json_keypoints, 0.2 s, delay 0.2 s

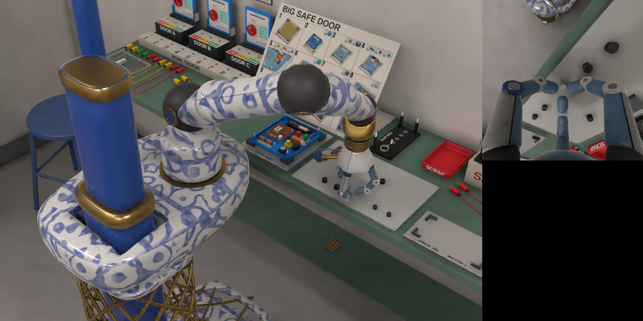R 346 -269 17, 0 0 -100, 98 18 -1, 17, tips 0 -16 133, 15 9 133, -15 9 132. Base. Camera -719 -900 1061, 57 54 -61, 68 -73 -2
{"arm": {"points": [346.1, -268.9, 136.6, 327.1, -272.6, 16.7, 364.0, -265.9, 16.5], "thumb": [0.0, -15.8, 132.6], "index": [14.8, 8.6, 132.6], "middle": [-15.0, 8.6, 132.5]}, "base": [0.0, 0.0, 0.000]}

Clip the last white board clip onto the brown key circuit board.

{"arm": {"points": [346.3, -268.5, 128.0, 333.7, -271.2, 8.1, 358.0, -266.7, 8.0], "thumb": [0.0, -9.5, 132.5], "index": [8.3, 4.7, 132.6], "middle": [-8.9, 5.0, 132.5]}}
